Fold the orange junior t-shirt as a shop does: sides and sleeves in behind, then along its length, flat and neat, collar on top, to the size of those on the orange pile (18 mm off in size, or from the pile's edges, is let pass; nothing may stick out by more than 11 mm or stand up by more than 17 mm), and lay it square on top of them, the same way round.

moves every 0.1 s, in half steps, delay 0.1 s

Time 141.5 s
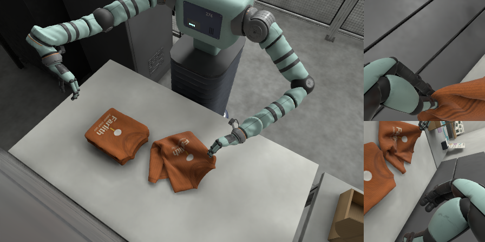C558 R399683396482591463586497449046t513510604i518569605m503569605e422664480 L534724354441571461559571539000t512470605i518458605m503457607e632697421

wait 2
B500504500
B500513500
B500524500
B500535500
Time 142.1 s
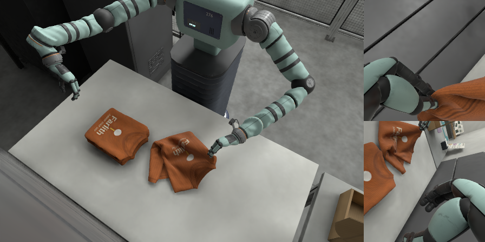C558 R401684395482591463586496449046t513510604i518569605m503569605e426664477 L536724353441571461559571539000t512470605i518458605m503457607e637697418

B500545500
B500553500
B500559500
B500563500
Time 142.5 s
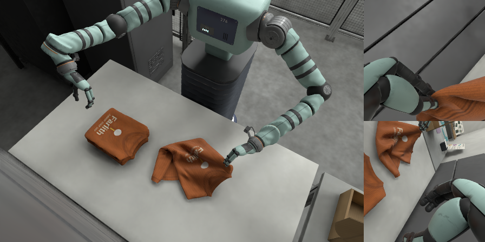C558 R417683384482591463586497449046t513510604i518569605m503569605e440664469 L552724343441571461559571539000t512470605i518458605m503457607e650697410

B500564500
B500563501
B500561501
B500556500
